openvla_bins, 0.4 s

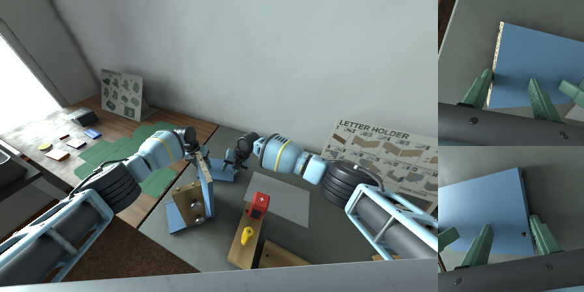R 52 120 713, -31 64 70, 94 33 11, 54. L -76 102 725, 30 71 63, 94 -12 -32, 53. Base. Head -3 45. Camera 1375, 0 -71 -70

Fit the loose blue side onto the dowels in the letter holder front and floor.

128 91 91 128 128 128 121 127 91 92 128 128 128 118 128 128 128 128 128
